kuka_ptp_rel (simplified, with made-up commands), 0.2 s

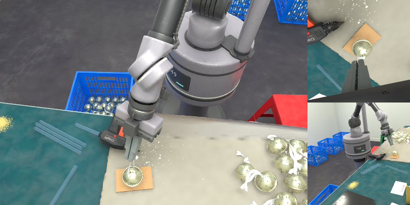R joints -26 29 105 -12 25 2, 535 237 124, 38 15 -91, -38 93 -1, 2. Torso joints 32. Camera 646 492 744, -35 -47 -81, -80 60 0

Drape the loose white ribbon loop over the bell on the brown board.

PTP_REL {A1 -0.12, A2 0.00, A3 0.00, A4 -0.10, A5 0.01, A6 0.20}
GRIP(4.7)
